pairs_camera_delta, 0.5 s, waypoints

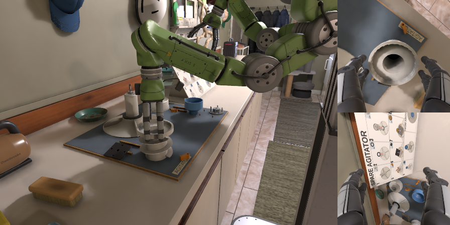R 176 -372 1158, -39 76 52, 79 56 -23, 126, tips 18 -74 147, 18 74 147, -18 74 147, -18 -74 147. L -43 43 664, 3 93 35, 5 35 -93, 121, tips 19 69 147, 18 -68 147, -18 -68 147, -18 69 147. Base. Camera 1299, -3 -93 -36

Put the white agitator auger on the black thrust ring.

R: position x=+0 y=+0 z=+0 rotation rx=-0.2 ry=+0.0 rz=+0.0 thumb thumb_x=+0 thumb_y=+0 thumb_z=+0 index index_x=+0 index_y=+0 index_z=+0 middle middle_x=+0 middle_y=+0 middle_z=+0 | L: position x=+0 y=+4 z=+1 rotation rx=-0.1 ry=-0.1 rz=+0.3 grip=-1 thumb thumb_x=+0 thumb_y=+0 thumb_z=+0 index index_x=+0 index_y=+1 index_z=+0 middle middle_x=+0 middle_y=+0 middle_z=+0 ring ring_x=+0 ring_y=-1 ring_z=+0 | base forward=+0 left=+0 turn_left=+0.0
